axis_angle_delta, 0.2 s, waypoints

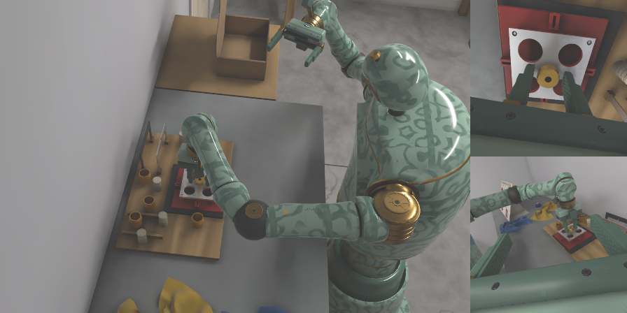R 371 -235 326, 39 91 -12, 92 -39 -1, 110. L 566 63 72, -1 0 -100, 100 -4 -1, 39. Camera 392 960 1234, 6 -65 -75, -99 -15 6

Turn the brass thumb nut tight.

right position: 0.0 0.0 0.0
left position: 0.0 0.0 -0.1; rotation: 0.01 0.00 1.00 26.1
